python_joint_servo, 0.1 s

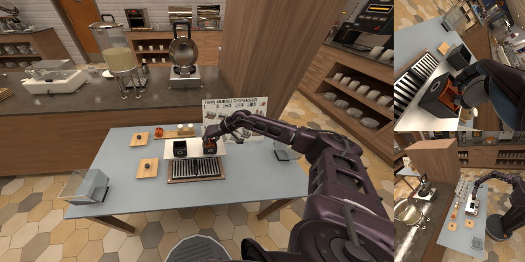R joints 63 59 -74 96 -79 47 124, 508 -185 218, 20 3 -98, 23 97 7, 13, tips 12 26 104, 20 52 106, 5 52 105, -9 34 54, -19 34 48. Torso joints 730. Base. Head -14 46. Camera 129 -23 713, 68 -17 -72, -25 -97 0
arm.servo_j([1.096, 1.034, -1.300, 1.677, -1.378, 0.826, 2.167])
arm.gripper.move(0.013)
arm.move_thumb(0.012, 0.026, 0.104)
arm.move_index(0.020, 0.052, 0.106)
arm.move_middle(0.005, 0.052, 0.105)
arm.move_ring(-0.009, 0.034, 0.054)
arm.move_little(-0.019, 0.034, 0.048)
torso.move(0.730)
base.move(0.000, 0.000, 0.000)
head.move(-0.251, 0.799)

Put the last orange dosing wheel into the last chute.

arm.servo_j([1.137, 1.046, -1.283, 1.688, -1.363, 0.873, 2.188])
arm.move_thumb(0.012, 0.026, 0.105)
arm.move_index(0.020, 0.052, 0.105)
arm.move_middle(0.005, 0.053, 0.105)
arm.move_ring(-0.009, 0.034, 0.056)
head.move(-0.248, 0.798)
